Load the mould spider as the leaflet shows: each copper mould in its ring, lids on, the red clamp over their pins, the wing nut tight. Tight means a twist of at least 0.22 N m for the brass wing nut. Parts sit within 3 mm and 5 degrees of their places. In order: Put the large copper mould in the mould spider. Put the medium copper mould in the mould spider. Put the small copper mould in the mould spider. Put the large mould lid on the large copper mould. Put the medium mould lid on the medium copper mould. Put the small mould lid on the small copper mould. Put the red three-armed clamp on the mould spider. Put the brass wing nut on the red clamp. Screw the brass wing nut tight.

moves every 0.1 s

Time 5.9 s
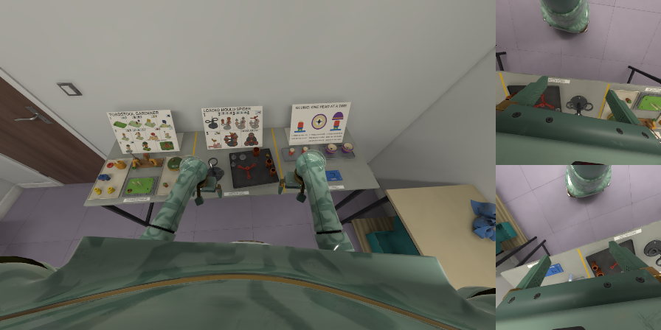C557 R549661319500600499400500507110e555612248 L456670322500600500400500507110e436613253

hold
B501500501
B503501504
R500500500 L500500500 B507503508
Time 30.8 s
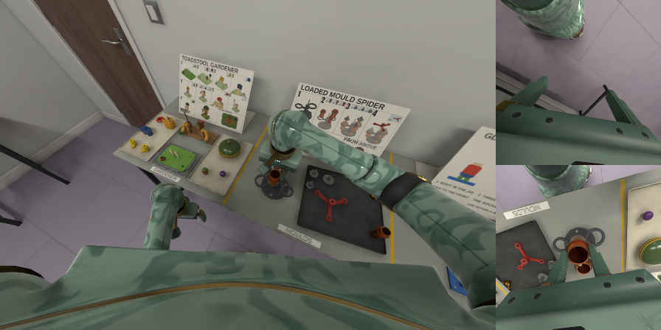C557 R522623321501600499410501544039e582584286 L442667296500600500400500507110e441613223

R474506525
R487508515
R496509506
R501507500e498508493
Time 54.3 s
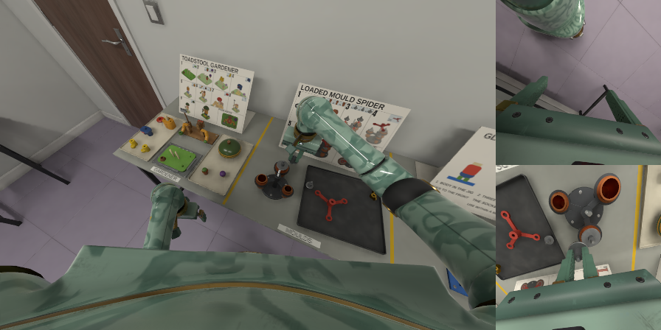C557 R542626339500600501410500544015e587585283 L442667296500600500400500507110e441613224

R455482484
R453491482e476499510
R455505481
R460517481
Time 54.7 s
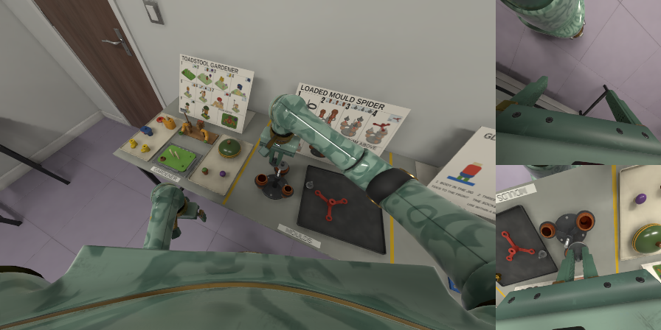C557 R523623332500600500410500544015e577584288 L442667296500600500400500507110e441613224

R474524486
R486525492
R495520497
R498514499
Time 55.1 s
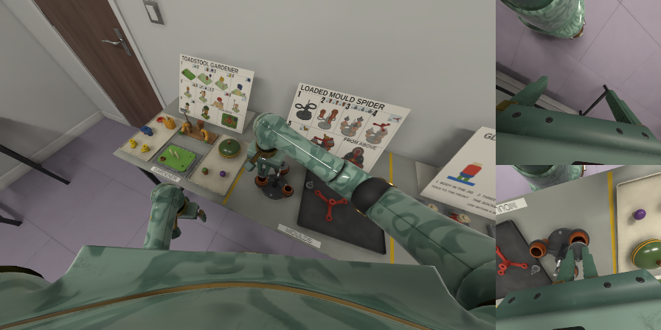C557 R515633328500600500410500544015e571589285 L442667296500600500400500507110e441613224

R500507500
hold
hold
hold
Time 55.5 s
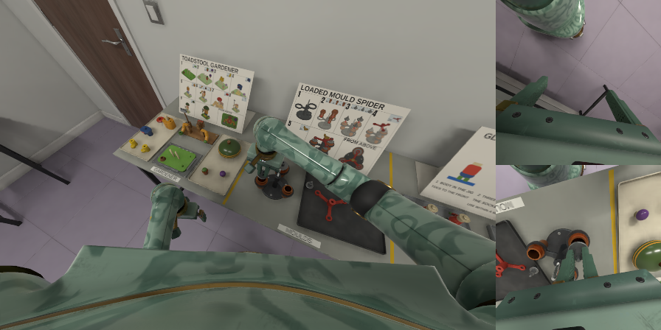C557 R515635328500600500410500544015e571590284 L442667296500600500400500507110e441613224

hold
R500505499
R500511499
R500513499
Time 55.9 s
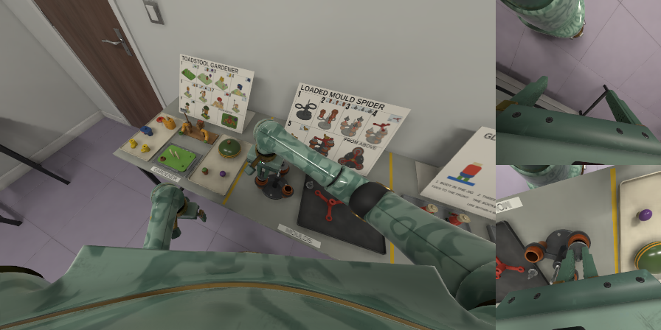C557 R515638328500600500410500544015e571591283 L442667296500600500400500507110e441613224

R500511500e496507494
R500509500
R500507500
hold
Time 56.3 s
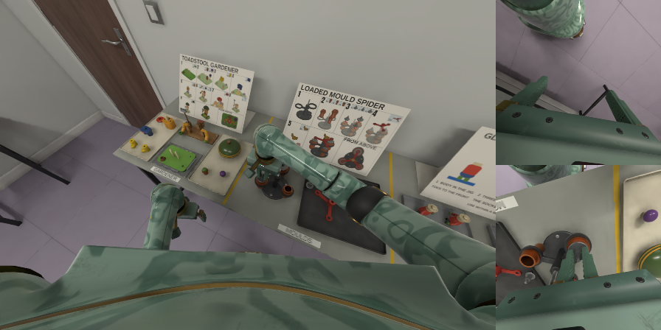C557 R515642328500600500410500544015e569593281 L442667296500600500400500507110e441613223

hold
hold
R500500500500500500515
hold
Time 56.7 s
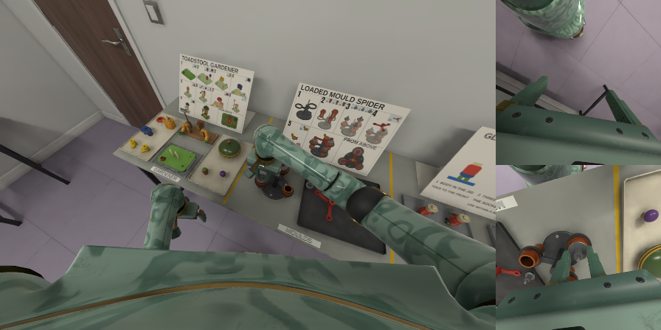C557 R515642328500600500410500544030e569593281 L442667296500600500400500507110e441613224

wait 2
R500499499
hold
R501495500
R501488500
R503480498500500500512
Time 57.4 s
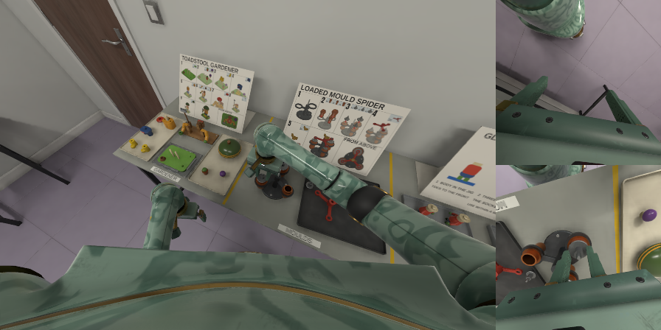C557 R515640328500600500410500544030e570593282 L442667296500600500400500507110e441613224

R508475495
R518478489500499500500
R532486482499498500500
R543494479499496500500
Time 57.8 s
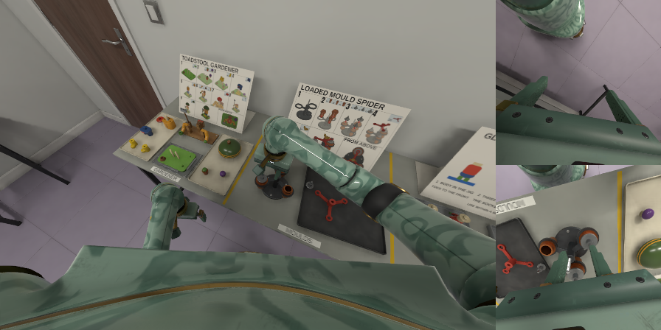C557 R523631324500600501410500543042e580590281 L442667296500600500400500507110e441613223

R547501482499496500500e541502477
R548508491499496500500
R547514503499495499500
R546518512500495499500
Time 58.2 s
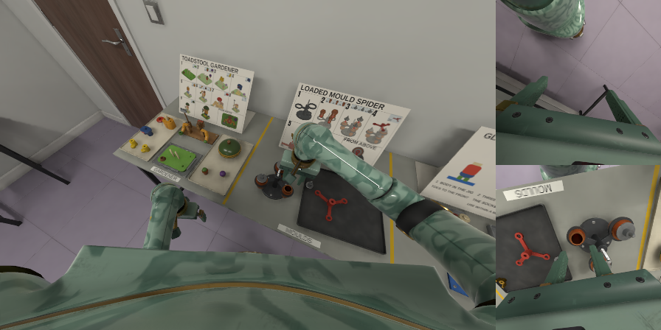C557 R543634320500600500407500537042e595591272 L442667296500600500400500507110e441613224

R543521518500496500500
R541523518
R539523516500498499500
R534521512e504503491
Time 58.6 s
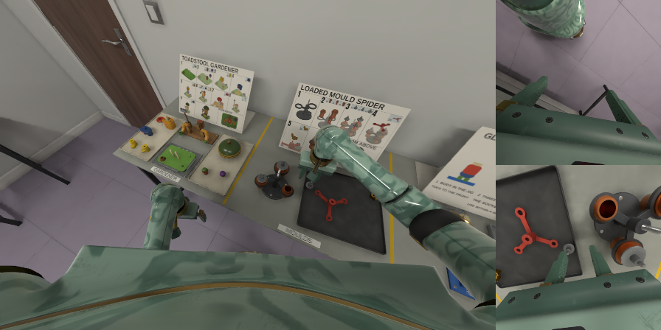C557 R560643327500600499405500533042e600591266 L442667296500600500400500507110e441613224

R526516508
R516512504
R507507501
R502503500
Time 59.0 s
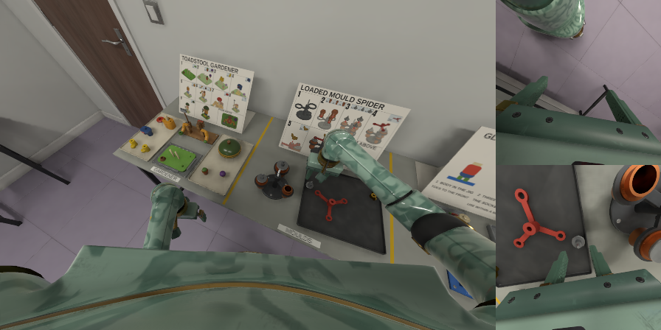C557 R568649329500600499405500532042e600592264 L442667296500600500400500507110e441613224

R500501500
hold
hold
hold
R499507499
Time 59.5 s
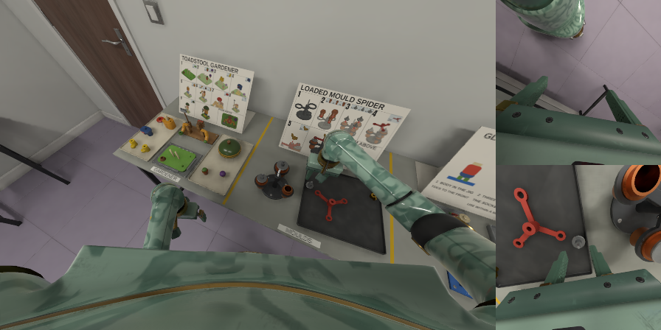C557 R568649329500600500405500532042e600592264 L442667296500600500400500507110e441613224

R499515499
R499520499501500500500
R499521500
R500518500
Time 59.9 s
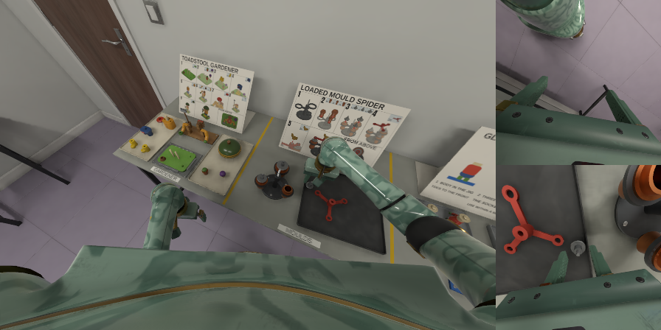C557 R568657329500600500405500532042e598594263 L442667296500600500400500507110e441613224

R500513500
R500506499
R500502499
R500500500
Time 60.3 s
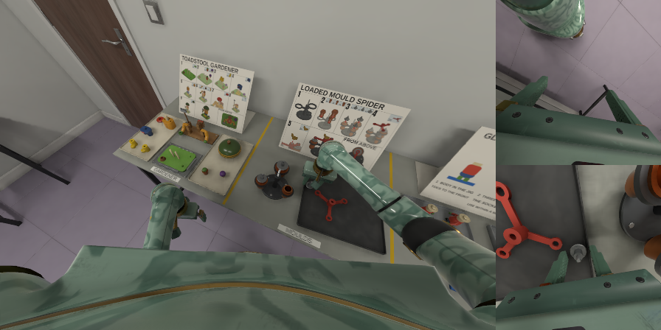C557 R568661329500600500405500532042e597595263 L442667296500600500400500507110e441613224

hold
hold
R500499500500500500460
R500500500500500500460
R500500500500500500460
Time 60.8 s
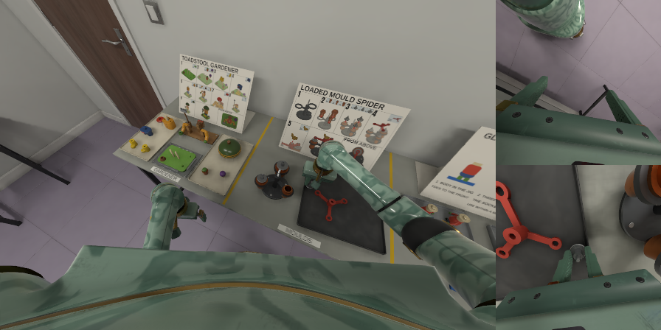C557 R568661329500600500405500532015e597595263 L442667296500600500400500507110e441613224

hold
hold
hold
R500492499
R499483499
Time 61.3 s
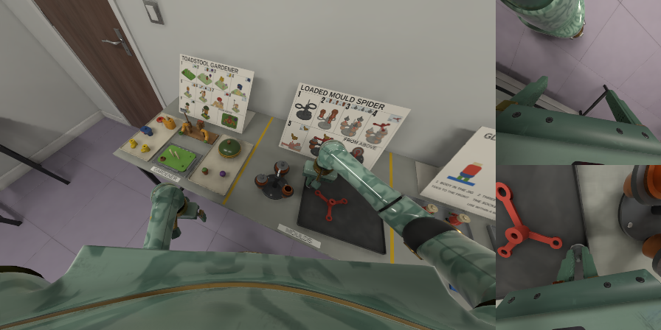C557 R568658329500600501405500532015e597595263 L442667296500600500400500507110e441613223

R493473497
R486466493
R479462489
R473461488
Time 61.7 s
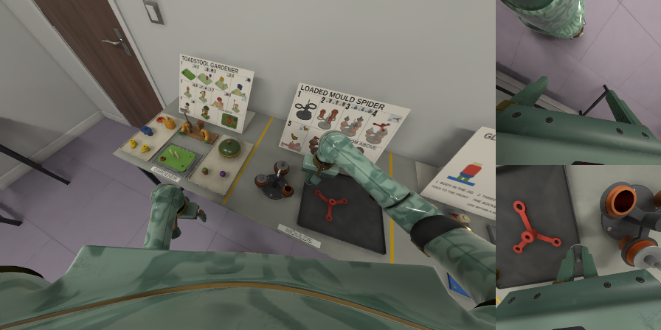C557 R561644326500600501405500532015e600593264 L442667296500600500400500507110e441613224

R471463487
R469464486499500501500
R466471484
R463480483
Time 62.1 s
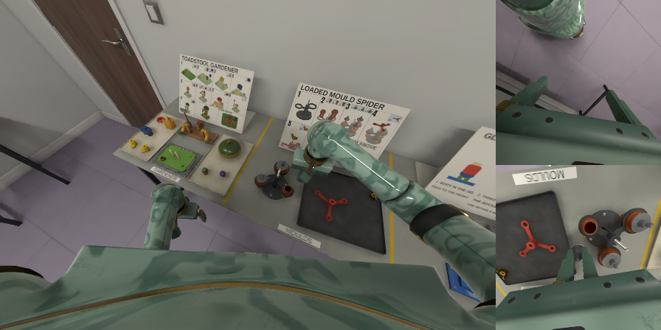C557 R547631320500600501405499532015e599589269 L442667296500600500400500507110e441613224

R468495486499500500500e485504509
R477508490
R488513494
R496511498
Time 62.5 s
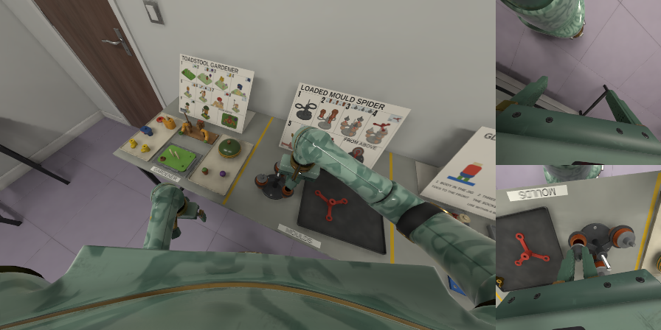C557 R539634316500600500405500532015e594592271 L442667296500600500400500507110e441613224

R500507499
hold
R500500500
hold
hold
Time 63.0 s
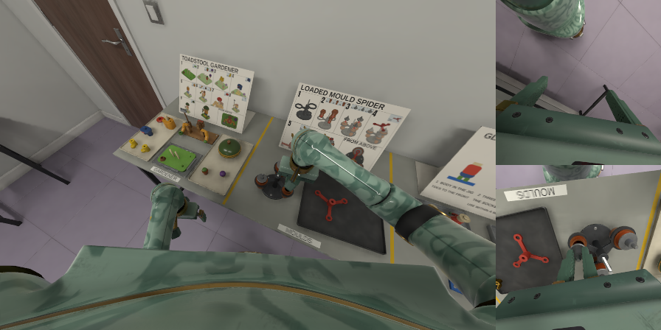C557 R539635316500600500405500532015e593593270 L442667296500600500400500507110e441613224

R501505501
R501510501500500499500
R500512501
R500511500
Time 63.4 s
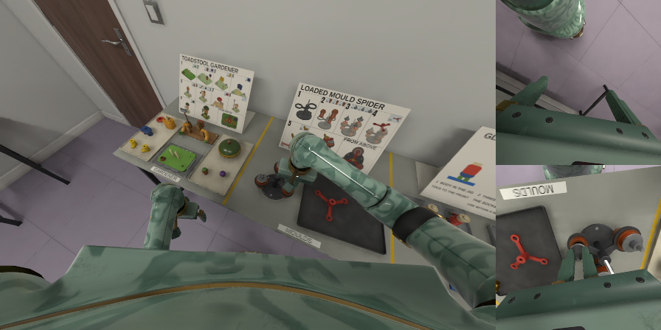C557 R539639317501600500405501532015e592594269 L442667296500600500400500507110e441613224

R500509500
R500507500
hold
hold
R499500499
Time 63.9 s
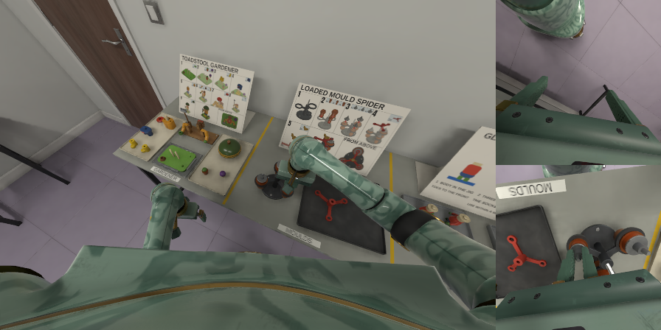C557 R539642317501600500405501532015e592595268 L442667296500600500400500507110e441613224

hold
R500500499500500500515
R500500500
hold
